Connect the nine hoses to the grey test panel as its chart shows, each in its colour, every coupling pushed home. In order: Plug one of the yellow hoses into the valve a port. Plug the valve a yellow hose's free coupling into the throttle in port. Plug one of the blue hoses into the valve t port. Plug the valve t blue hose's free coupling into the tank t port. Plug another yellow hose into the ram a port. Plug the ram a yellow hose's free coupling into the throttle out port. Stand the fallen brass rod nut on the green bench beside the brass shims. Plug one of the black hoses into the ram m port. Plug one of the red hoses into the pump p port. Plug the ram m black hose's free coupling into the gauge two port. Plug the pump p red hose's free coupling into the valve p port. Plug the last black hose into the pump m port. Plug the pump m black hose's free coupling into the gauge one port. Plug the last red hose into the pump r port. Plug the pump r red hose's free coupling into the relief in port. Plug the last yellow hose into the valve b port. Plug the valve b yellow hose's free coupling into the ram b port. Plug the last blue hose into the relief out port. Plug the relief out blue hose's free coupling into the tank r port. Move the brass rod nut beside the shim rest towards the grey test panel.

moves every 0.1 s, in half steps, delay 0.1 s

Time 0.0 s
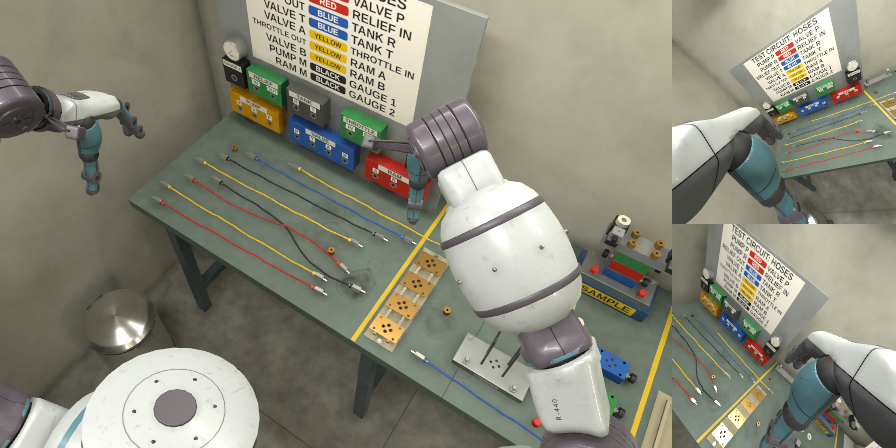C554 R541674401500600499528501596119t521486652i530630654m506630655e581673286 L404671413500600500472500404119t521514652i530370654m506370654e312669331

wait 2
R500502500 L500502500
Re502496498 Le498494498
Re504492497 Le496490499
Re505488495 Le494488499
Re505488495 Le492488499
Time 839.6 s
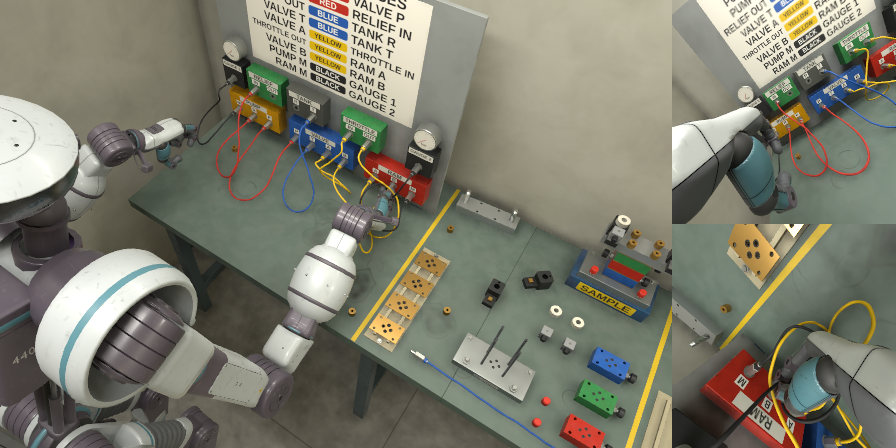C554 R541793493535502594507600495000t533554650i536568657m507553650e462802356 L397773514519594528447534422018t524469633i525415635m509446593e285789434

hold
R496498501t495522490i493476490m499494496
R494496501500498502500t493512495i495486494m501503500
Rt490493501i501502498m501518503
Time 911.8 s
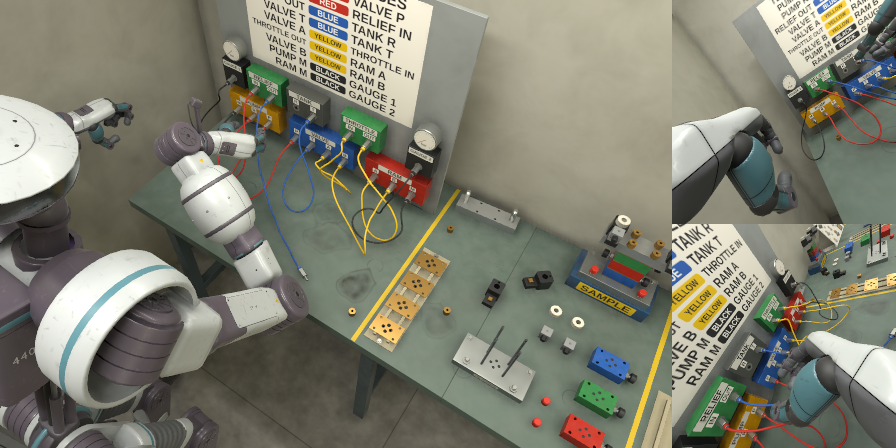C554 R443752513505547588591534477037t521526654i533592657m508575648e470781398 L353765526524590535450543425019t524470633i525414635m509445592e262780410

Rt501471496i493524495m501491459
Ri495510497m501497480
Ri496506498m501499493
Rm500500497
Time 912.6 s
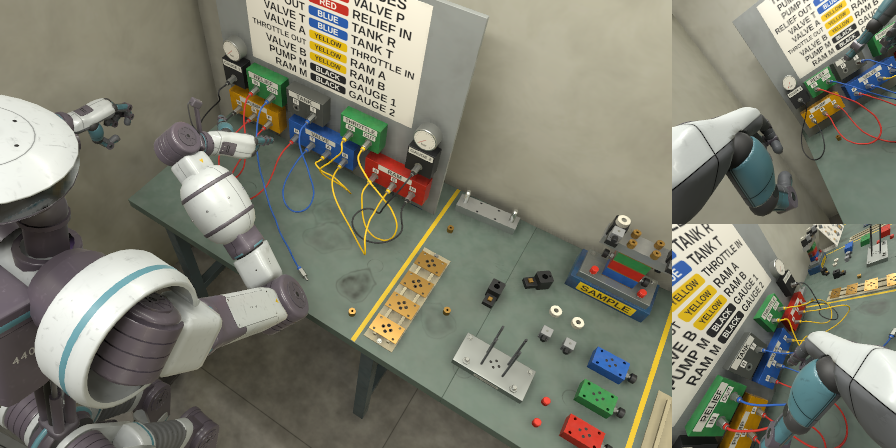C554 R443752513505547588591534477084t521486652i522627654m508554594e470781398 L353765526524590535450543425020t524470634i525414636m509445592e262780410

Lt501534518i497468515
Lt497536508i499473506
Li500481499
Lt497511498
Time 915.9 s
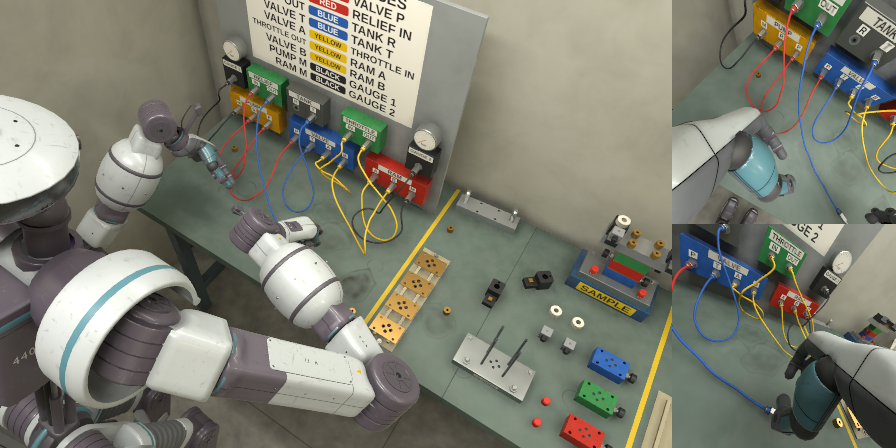C554 R480795445502600505585496553015t524533633i526583635m508554593e527754335 L431774488560563451507434425016t521467653i523417654m509445593e333799442

R514544473500498500500 L545508481467496493500e510496513
R506522487 L536508484473496494500e507498507
L523504490481496495500e505498503
L510502496489498498500e500498500
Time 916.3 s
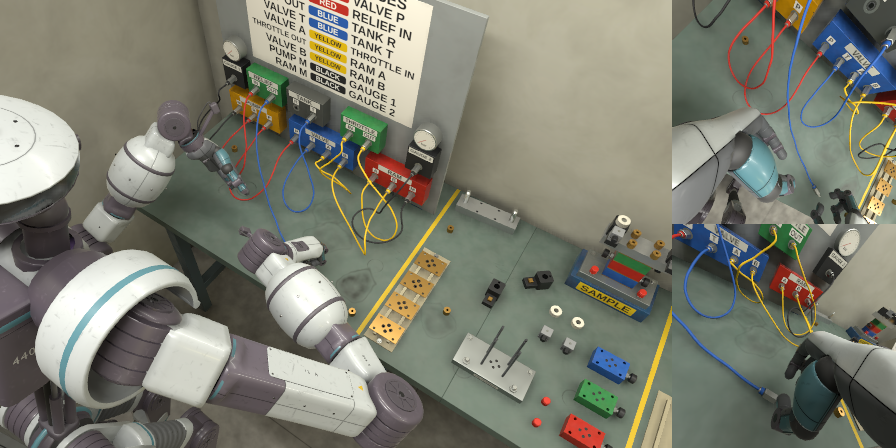C554 R484806437503600502583496555015t524533633i526583635m508554593e527753326 L441775483564546439506417444016t521467653i523417654m509445593e335798446

hold
L500500500
hold
R500504500
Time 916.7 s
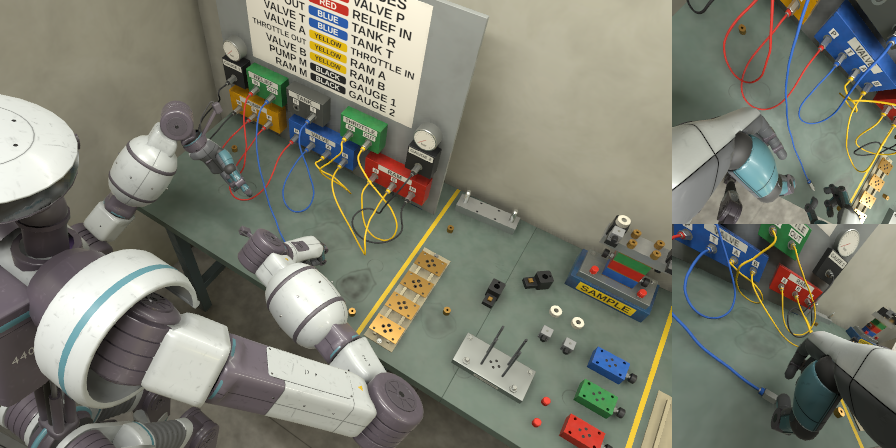C554 R484806437503600502583496555015t524533633i526583635m508554593e527753326 L443775482566541437505414450016t521467653i523417654m509445593e335797446

R496518501500502500500
R490532500
R492538499 L500500500
R496536499
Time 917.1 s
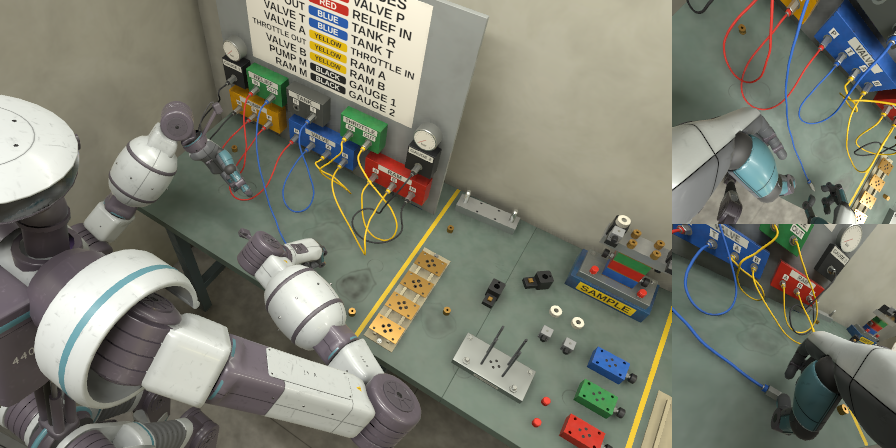C554 R483810437503600502584497554015t524533633i526583635m508554593e526755326 L443775482566541437505414450016t521467653i523417654m509445593e335797446

R498534500
R500530500500500500500e496506503
R500518500
hold
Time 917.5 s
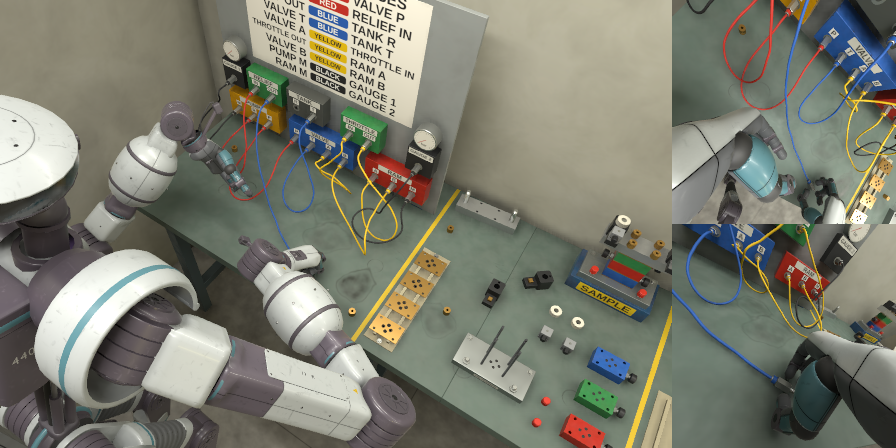C554 R483817437503600502584497554015t524533633i526583635m508554593e524757326 L443775482566541437505414450016t521467653i523417654m509445593e335797446

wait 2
Rt500503500i500497500
R500504500500502500500t500504500i500495500
hold
Rt500503501i500496501
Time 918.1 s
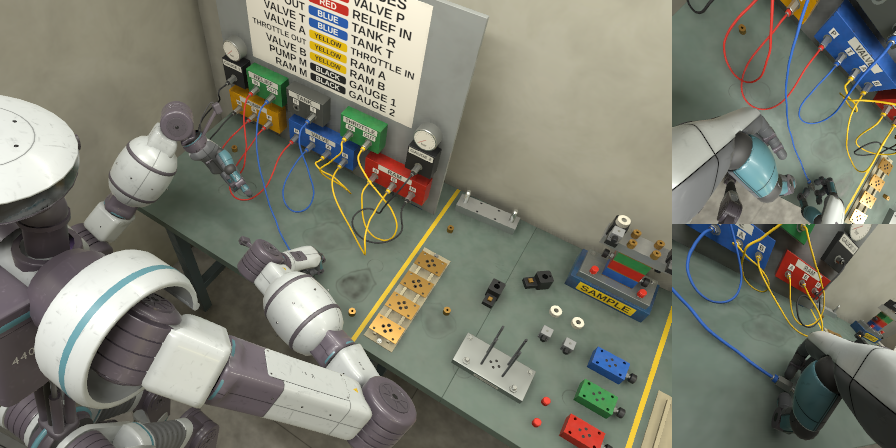C554 R483817437503600502584497554012t524535632i526581635m508554593e524757326 L443775482566541437505414450016t521467653i523417654m509445593e335797446

Ri500496501
Ri500496501
Rt500502500i500495500
Rt500503500i501495500
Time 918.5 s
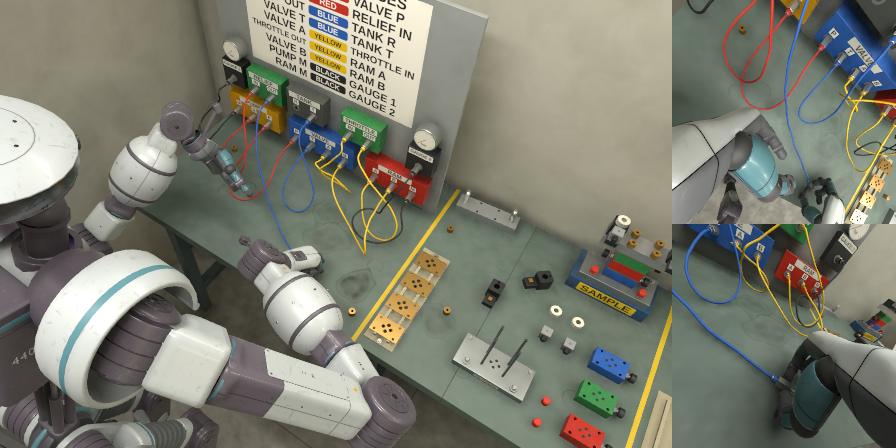C554 R483817437503600502584497554007t524538633i526576635m508554593e524757326 L443775482566541437505414450016t521467653i523417654m509445593e335797446

Rt500499500i500499500
Rt501503498i501497498m500500498
Rt501507497i501494496m500499496
R500504500500498500500t501509497i501491496
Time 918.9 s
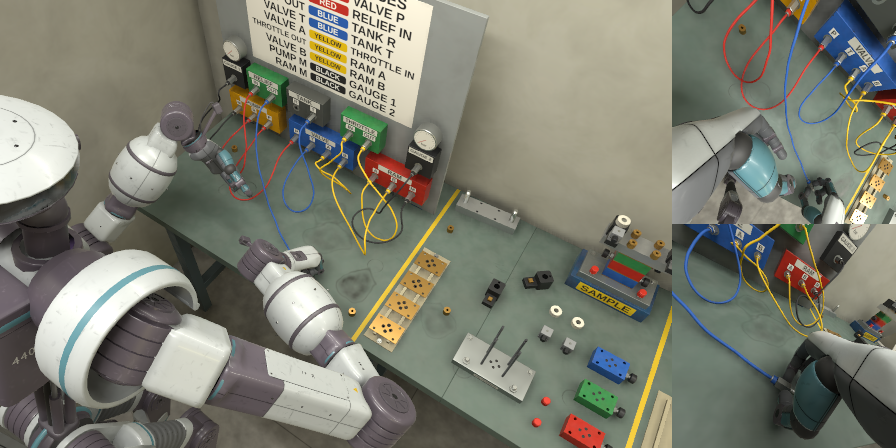C554 R483817437503600502584497554005t524538633i527574635m508554593e524757326 L443775482566541437505414450016t521467653i523417654m509445593e335797446

Ri501492497m500500496
Rt501509497i501491497m500500496
Rt501510497m500500496
Rm500500496
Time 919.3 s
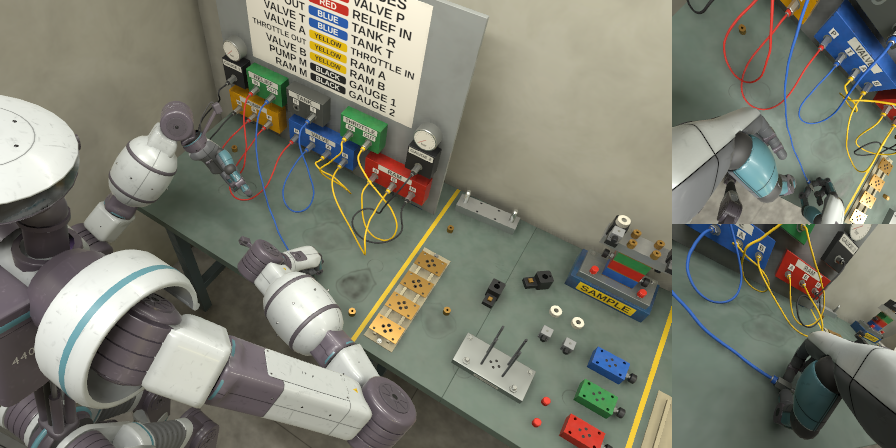C554 R483817437503600502584497554003t524540632i527572634m508554587e524757326 L443775482566541437505414450016t521467653i523417654m509445593e335797446

R500498500i502491496m500500496
R500484500
R498466502500498498500t502510496m501500496
R494448511504492497500
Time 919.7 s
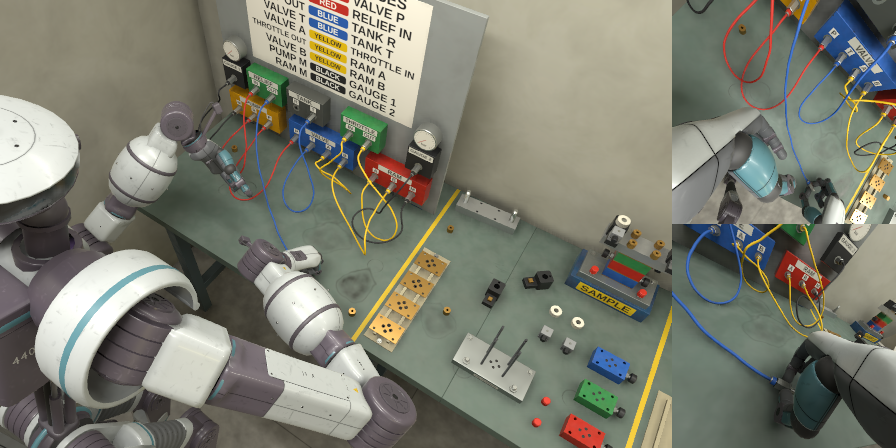C554 R483817437503600502584497554002t524541632i527572635m508554583e525757326 L443775482566541437505414450016t521467653i523417654m509445593e335798446

R487438520507484495500e514480512
R482438527511478492500i501490495m500502499e516478512
R481444531513476492500e513480508
R483456531513474492500
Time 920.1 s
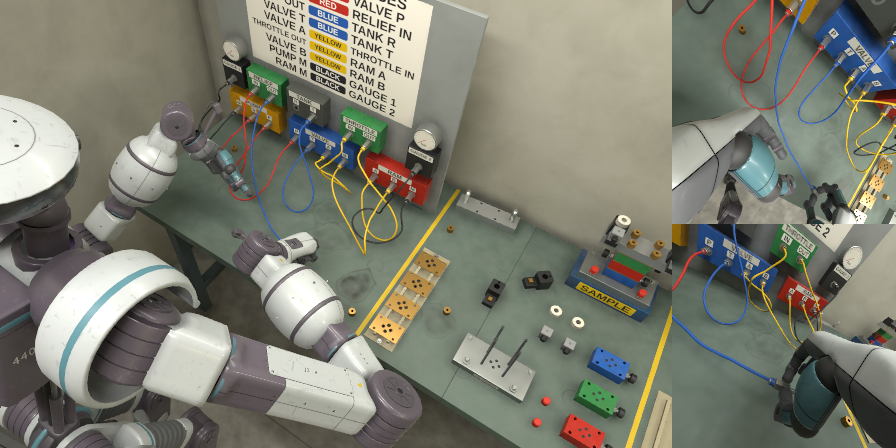C554 R480804441506600508578490562001t524542632i527572635m509554579e527753328 L443775482566541437505414450016t521467653i523417654m509445593e335797446

R485464531513474492500
R484476527513474494500
R484482527515472494500
R484486525515472492500
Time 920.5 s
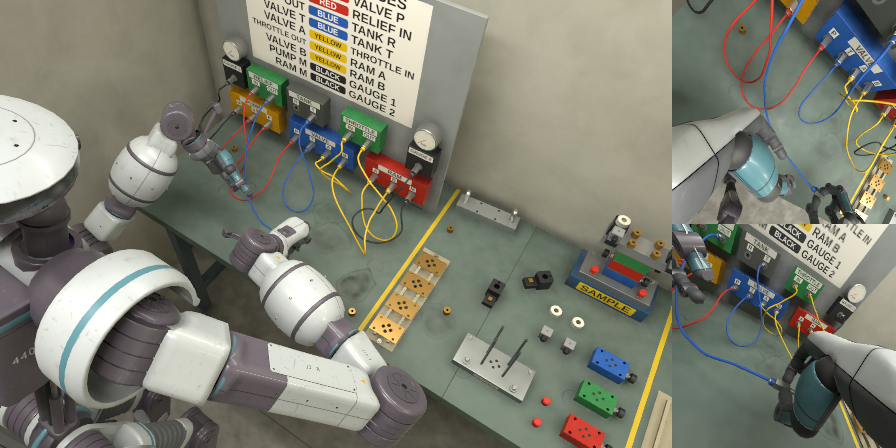C554 R477796447509598517565481573002t524541632i527572635m509556579e529750328 L443775482566541437505414450016t521467653i523417654m509445593e335797446

R486486525515474492500
R486486525513474494500
R486486527513474494500e510480488
R486486527515472494500e511480490
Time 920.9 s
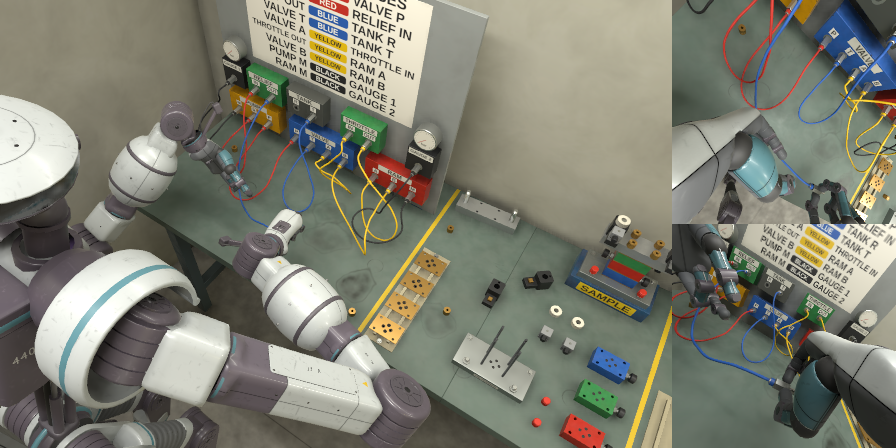C554 R473793454511595530546469583002t524541632i527572635m509556579e530748326 L443775482566541437505414450016t521467653i523417654m509445593e335797446

R486486527515472492500e508482489 L504502497e496500503
R488488524515474492500 L516508487e485496510
R488484526515474494500 L532512475e479488518
R486490527513472494500 L547524462e476488524
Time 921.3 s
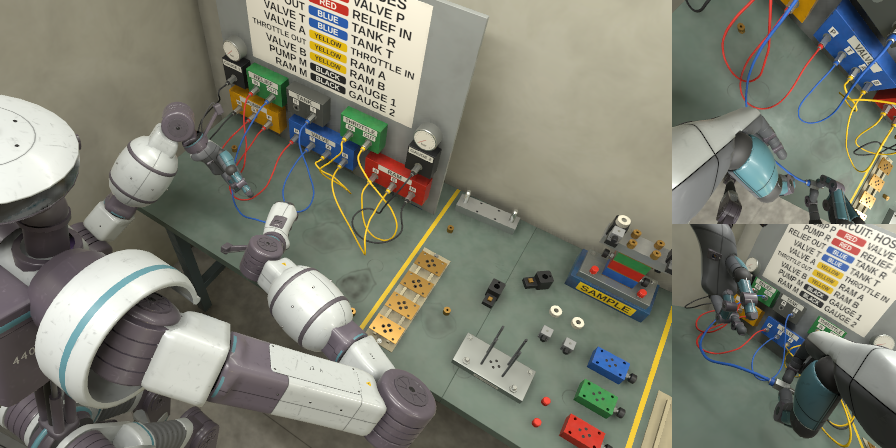C554 R470789460510590542527457586002t524541632i527572635m509556579e532744324 L445775481566541437505414450016t521467653i523417654m509445593e334797447

R488488526513474494500 L552524459e476484530
R491492520510480496500 L543522467500500498500e484486525
R494492513508486497500 L529514479e495494509
R497496507504492497500 L512508488e500502500
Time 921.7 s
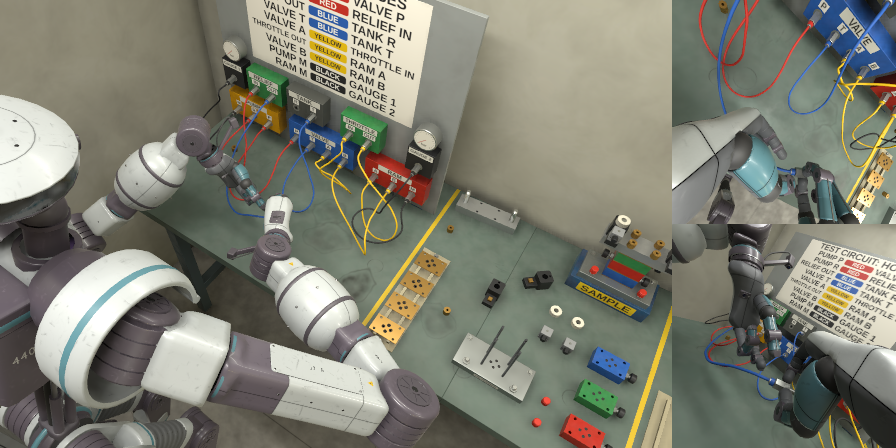C554 R467786466505586551509449586002t524541632i527572635m509556579e533742324 L455780473566541437505414449016t521467653i523417654m509445593e330794453

L503502495
L500500500500498500500
R500500500500500502500
hold
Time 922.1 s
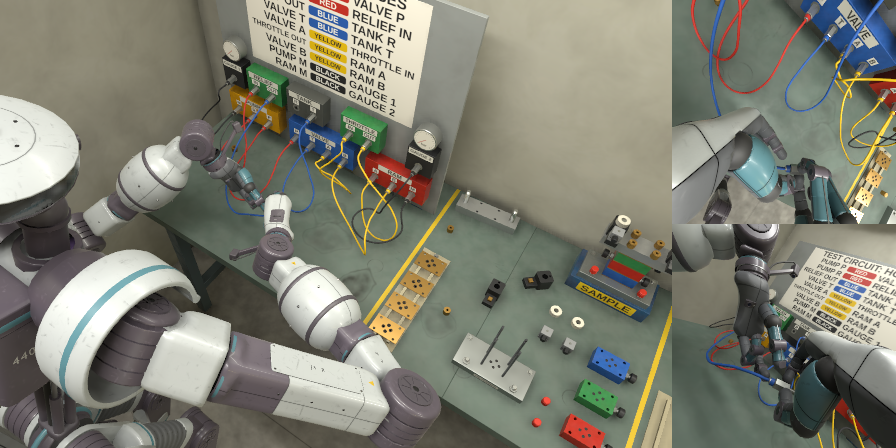C554 R467786467505585552505447585002t524541632i527572635m509556579e533742324 L457781472566541437505414450016t521467653i523417654m509445593e330794453

hold
hold
L504504499499502494500
L508510497498504488500
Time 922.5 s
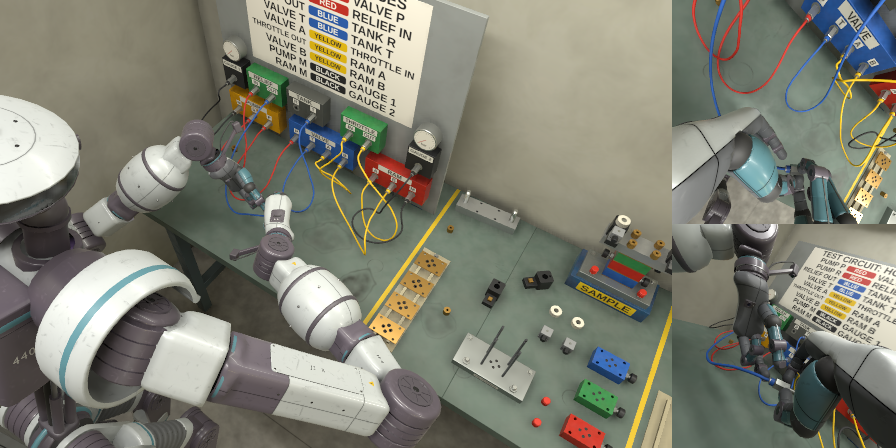C554 R467786467504585552506447585002t524541632i527572635m509556579e533742324 L457781472566541437505414450016t521467653i523417654m509445593e330794452

L511516494497506484500
L515514492497506482500
L518514485498504488500
L519512481
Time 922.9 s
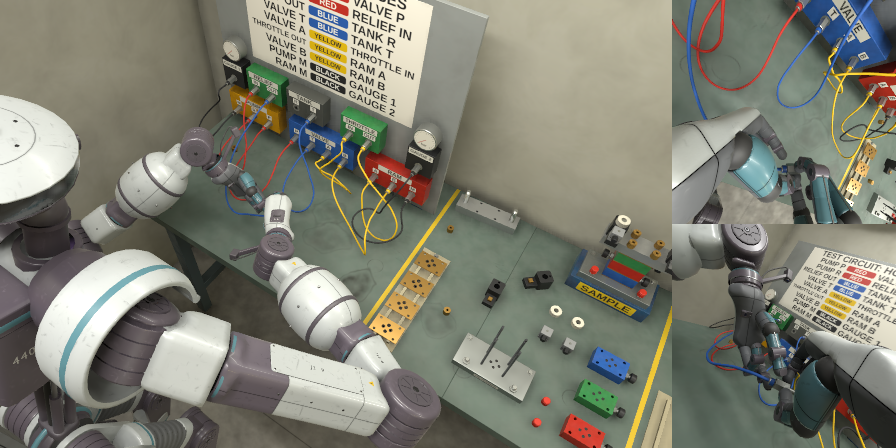C554 R467786467504585552506448585002t524541632i527572635m509556579e533742324 L459784470568532433493413451016t521467653i523417654m509445593e329796448

L514506488
L505502495500500500500
hold
R500500500
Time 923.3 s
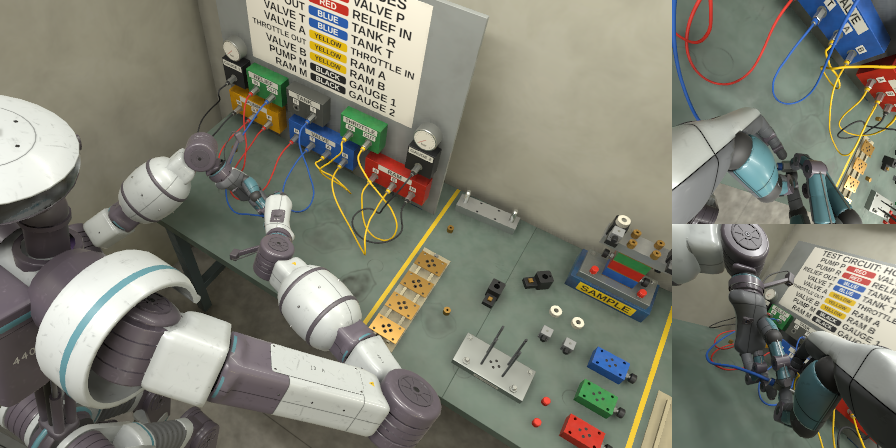C554 R467786467504585552506447585002t524541632i527572635m509556579e533742324 L462785468568531433492413451016t521467653i523417654m509445593e330797446

Lt500498500
Lt500495500i500503500
hold
Lt500496500i500503500
Lt500496500i500503500
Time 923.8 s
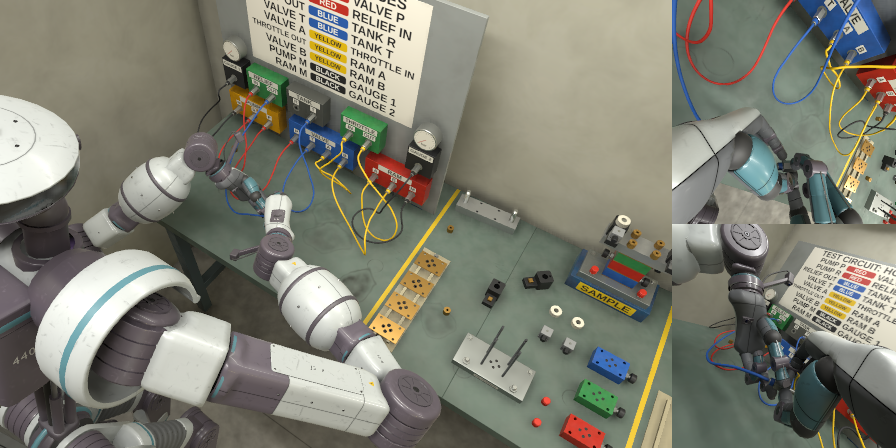C554 R467786467504585552506447585002t524541632i527572635m509556579e533742324 L462785468568531433492413451011t521464653i523419654m509445593e330797446

Li500503500
Lt500496500i500504500
Lt500499500i500504500
Lt500501500i501504500
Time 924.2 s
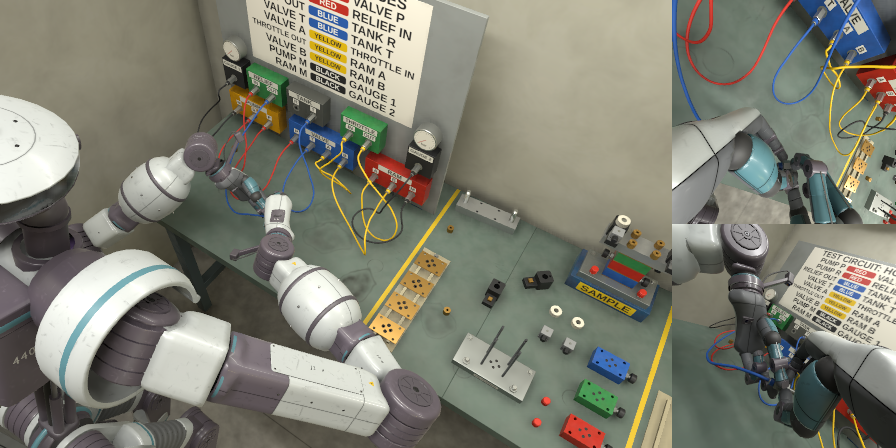C554 R467786467504585552506448585002t524541632i527572635m509556579e533742324 L462785468568531433492413451006t521460653i523422655m509445593e330797446

Li501504500
Li500504500
Lt500496499i500502499
Lt501487496i501510496m500500497
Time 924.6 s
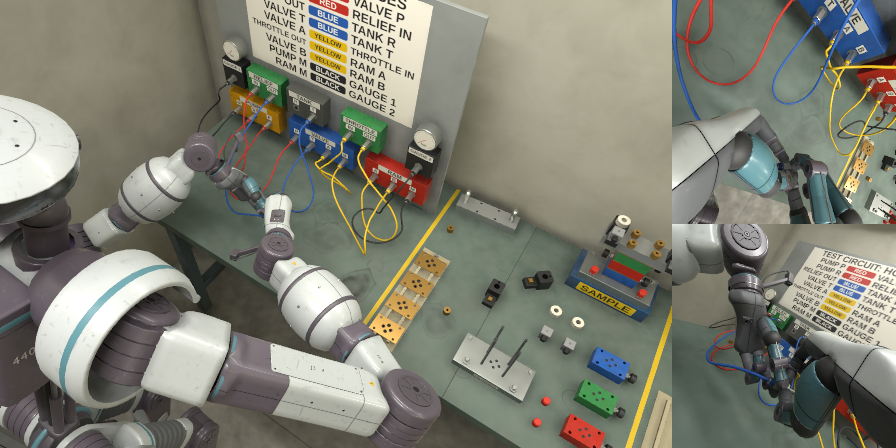C554 R467786467504585552506447585002t524541632i527572635m509556579e533742324 L462785468568531433492413451005t521461653i524426655m509445593e330797446

Lt502479493i503518493m500501496
Lt503478493i504520492
Lt502479493m500500496
Li503520492m500500496
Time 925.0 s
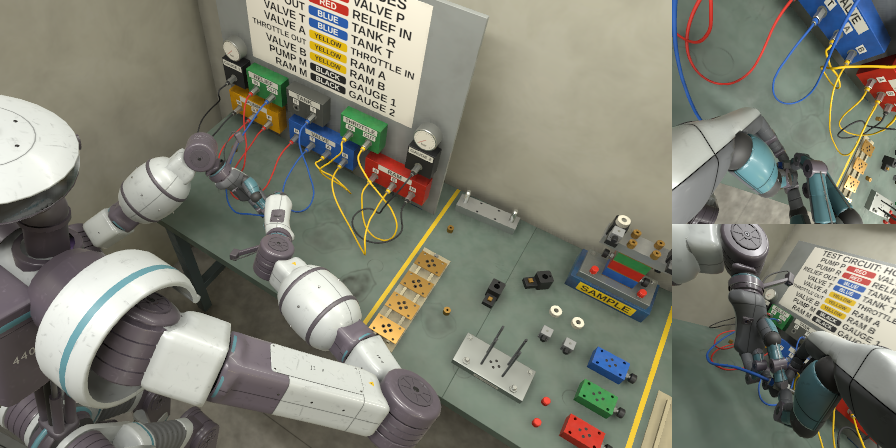C554 R467786467504585552506447585002t524541633i527572635m509556579e533742324 L462785468568531433492413451000t521458652i525428654m509446589e330797446

Lm500500496
Lm500500496
hold
Lt503480493m500500496
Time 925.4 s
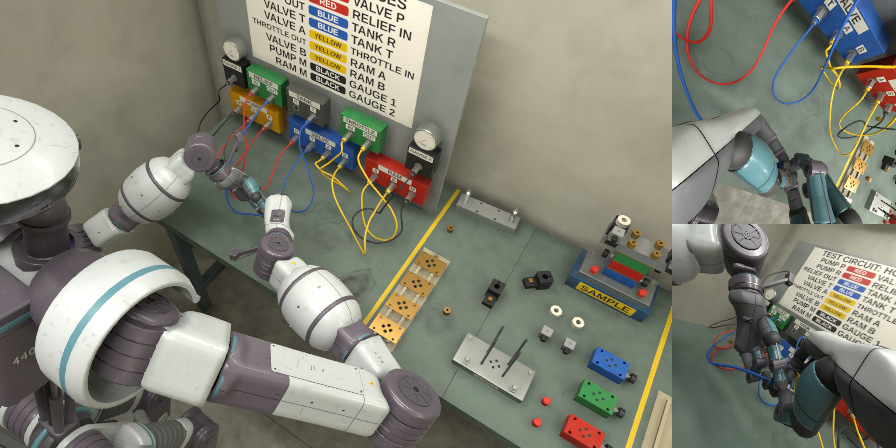C554 R467786467504585552506447585002t525541633i527571635m509556579e533742324 L462785468568531433492413451001t521458652i524428654m509446583e330797446

Rt501507498i502493496
Rt500502499i500497499 Lm500499497
Rt500499500i500501500
hold
Rt500499500i500501500
